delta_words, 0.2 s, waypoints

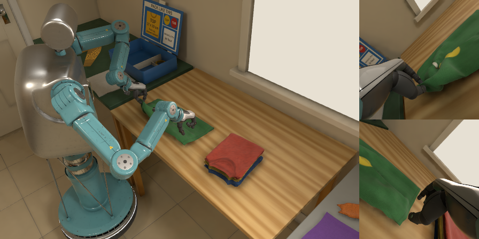R -25 909 1017, 5 100 3, 76 -5 65, 27, tips 15 18 124, 15 77 125, 6 44 74. L -264 917 1273, 2 100 2, -75 3 -66, 0, tips 16 -39 123, 16 -55 124, 7 -45 62. Base. Camera 989, -4 64 77, 100 7 0

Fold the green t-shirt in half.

R left 4 down 12 away 1 cw 1 open 4t500499500i500501500m500500500 L left 3 down 12 cw 1t500496499i501504499m500501501
